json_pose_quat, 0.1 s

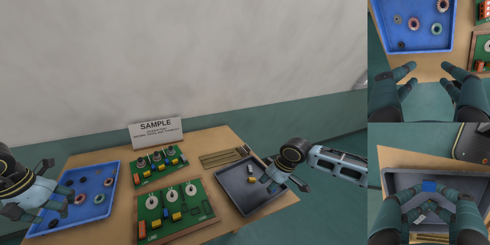R 337 -424 64, 0 0 -100, -28 96 -1, 19, tips 19 -17 130, 19 18 131, -19 5 126, -19 -5 126. L 346 323 176, 0 0 -100, 0 -100 0, 44, tips 19 30 131, 19 -30 131, -19 -30 131, -19 31 131. Base. Camera 138 -17 587, 80 -15 -58, -19 -98 0
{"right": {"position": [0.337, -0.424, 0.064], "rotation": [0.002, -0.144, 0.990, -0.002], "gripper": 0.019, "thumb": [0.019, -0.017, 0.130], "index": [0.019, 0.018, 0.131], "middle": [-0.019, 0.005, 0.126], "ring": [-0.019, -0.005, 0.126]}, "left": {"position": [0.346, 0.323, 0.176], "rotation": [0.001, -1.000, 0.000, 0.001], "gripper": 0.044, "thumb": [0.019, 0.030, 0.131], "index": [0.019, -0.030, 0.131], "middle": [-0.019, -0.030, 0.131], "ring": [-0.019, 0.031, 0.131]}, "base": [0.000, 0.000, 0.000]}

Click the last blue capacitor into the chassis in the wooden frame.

{"right": {"position": [0.337, -0.393, 0.071], "rotation": [-0.001, -0.071, 0.997, -0.002], "gripper": 0.004, "thumb": [0.019, 0.004, 0.121], "index": [0.019, -0.013, 0.115], "middle": [-0.019, -0.011, 0.116], "ring": [-0.019, 0.011, 0.116]}, "left": {"rotation": [0.000, -1.000, 0.000, 0.000], "ring": [-0.019, 0.030, 0.131]}}
